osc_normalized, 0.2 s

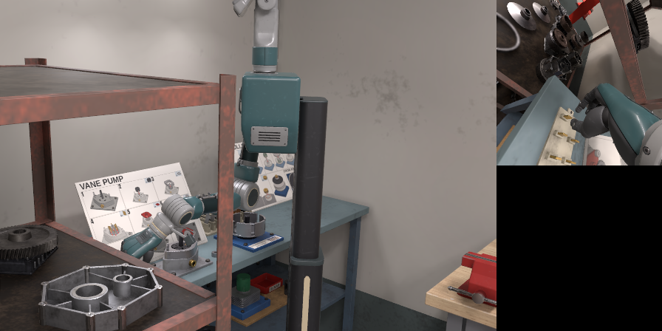R 403 200 52, 31 -20 -93, 69 72 7, 6, tips 15 32 124, 15 61 125, 6 44 74, -10 40 66, -21 39 59. Base. Camera 49 1605 706, 3 -97 -23, -100 -3 3

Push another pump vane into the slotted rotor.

[0.001, 0.004, -0.007, 0.000, 0.003, -0.012, 0.87, 0.000, 0.000, 0.000, 0.000, 0.000, 0.000, 0.000, 0.000, 0.000, 0.000, 0.000, 0.000, 0.000, 0.000, 0.000, 0.000, 0.000, 0.000]
